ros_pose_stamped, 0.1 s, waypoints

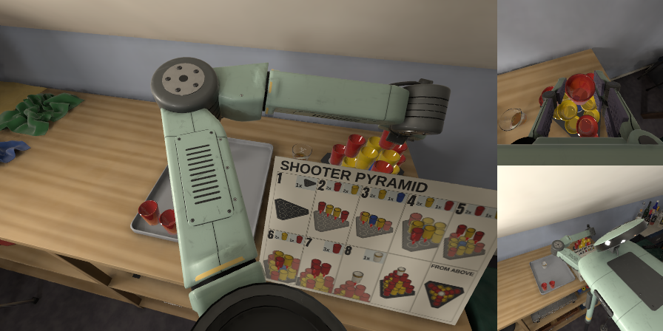R 766 -254 213, 71 -29 -64, -37 -93 1, 46. Base. Head 12 48. Camera 233 16 584, 66 14 -74, 21 -98 0
pose: {position: {x: 0.7661, y: -0.2542, z: 0.2131}, orientation: {x: 0.890, y: -0.171, z: 0.415, w: 0.083}}
gripper: {position: 0.0457}
base: {forward: 0.0000, left: 0.0000, turn_left: 0.000}
head: {pan: 0.210, tilt: 0.836}

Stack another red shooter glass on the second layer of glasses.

pose: {position: {x: 0.7731, y: -0.2629, z: 0.2081}, orientation: {x: 0.891, y: -0.169, z: 0.415, w: 0.080}}
gripper: {position: 0.0400}
base: {forward: 0.0004, left: -0.0003, turn_left: 0.000}
head: {pan: 0.198, tilt: 0.825}
